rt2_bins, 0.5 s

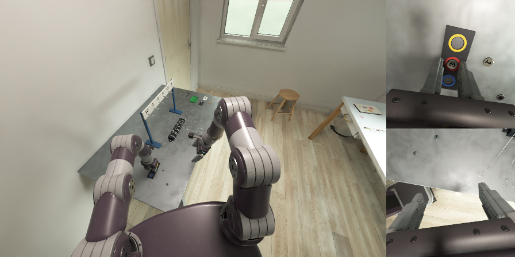R 459 -142 1027, 17 40 -90, 96 -27 6, 94. L 514 140 844, 0 1 -100, -48 -87 -1, 28. Camera 20 -20 1760, 64 -16 -75, -25 -97 0

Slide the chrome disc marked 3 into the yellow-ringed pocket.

0 128 128 128 128 128 128 0 128 128 122 128 128 128 180
